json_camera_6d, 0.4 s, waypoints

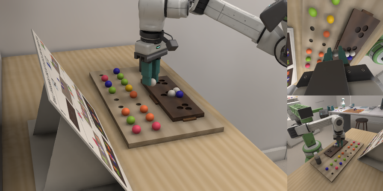R 20 -49 1119, -2 90 44, 66 -32 68, 23. Camera 532, 1 -90 -44
{"arm": {"position": [0.020, -0.049, 1.119], "rotation": [-0.755, -0.304, 0.581, 0.656, -0.321, 0.684], "gripper": 0.023}}

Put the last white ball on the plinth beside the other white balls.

{"arm": {"position": [0.071, -0.048, 1.148], "rotation": [-0.755, -0.299, 0.584, 0.656, -0.324, 0.681], "gripper": 0.020}}
